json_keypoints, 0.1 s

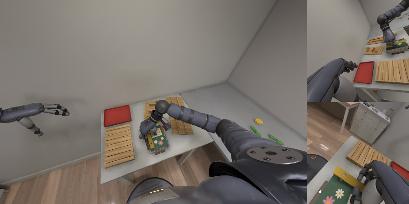R 378 -81 82, -15 -9 -98, 1 100 -9, 8, tips 18 30 106, 18 61 108, 6 44 67, -10 41 60, -21 40 54. L 484 315 281, 0 -24 -97, -51 84 -21, 96, tips 15 12 123, 21 -106 124, 4 -106 125, -13 -107 122, -28 -104 102. Base. Camera 126 -24 671, 64 -21 -74, -31 -95 0
{"right": {"points": [396.0, -70.9, 199.7, 377.9, -95.0, 82.7, 378.1, -67.5, 80.3], "thumb": [18.2, 29.9, 106.3], "index": [18.4, 61.2, 108.1], "middle": [5.9, 43.9, 67.1], "ring": [-9.8, 40.8, 59.7], "little": [-21.1, 40.3, 54.1]}, "left": {"points": [484.3, 344.3, 397.4, 455.1, 363.5, 268.8, 513.7, 266.4, 293.3], "thumb": [15.1, 12.0, 123.1], "index": [21.1, -105.7, 124.2], "middle": [4.0, -106.2, 125.3], "ring": [-12.5, -106.9, 121.5], "little": [-28.1, -104.4, 102.2]}, "base": [0.0, 0.0, 0.000]}

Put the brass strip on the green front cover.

{"right": {"points": [395.8, -71.7, 193.5, 377.6, -93.6, 76.3, 377.9, -69.9, 74.3], "thumb": [18.2, 31.5, 104.9], "index": [19.1, 56.8, 106.2], "middle": [5.9, 43.9, 67.0], "ring": [-9.9, 41.0, 59.3], "little": [-20.1, 39.9, 54.7]}, "left": {"points": [484.2, 343.9, 397.6, 455.0, 363.1, 268.9, 513.6, 266.0, 293.4]}}
